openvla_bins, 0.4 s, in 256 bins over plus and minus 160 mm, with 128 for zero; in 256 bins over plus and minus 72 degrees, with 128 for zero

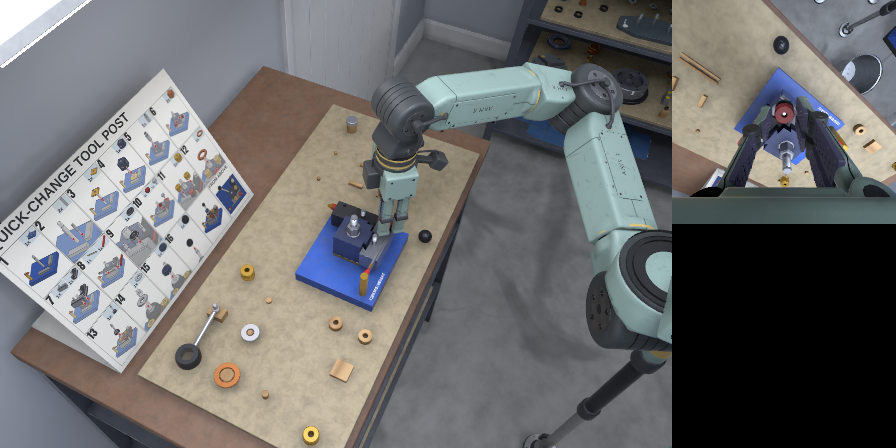R 90 -13 999, -1 60 80, 22 78 -59, 30. Base. Camera 906, 1 -60 -80

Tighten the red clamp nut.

128 128 128 128 128 128 30 128 128 128
